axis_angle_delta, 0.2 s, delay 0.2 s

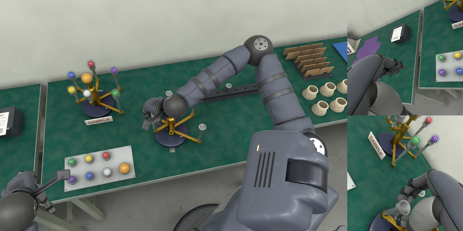R 516 -39 179, -1 0 -100, 100 0 -1, 19, tips 15 28 124, 24 61 125, 6 64 125, -10 43 56, -22 41 51. L 474 381 311, 0 0 -100, -100 0 0, 96, tips 15 12 123, 21 -106 124, 4 -106 125, -13 -107 122, -28 -104 102. Base. Camera 98 242 1008, 39 -36 -85, -67 -74 1

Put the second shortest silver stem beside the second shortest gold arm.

right position: 0.0 -0.3 -0.1; rotation: -0.05 -0.88 0.47 0.1; gripper: 0.5; thumb: 0.1 1.4 -0.4; index: -0.1 -0.6 -0.2; middle: 0.0 -0.7 -0.3; ring: 0.0 0.0 0.0; little: 0.1 -0.1 0.1
left position: 0.0 0.0 0.0
base: 0.0 0.0 0.0
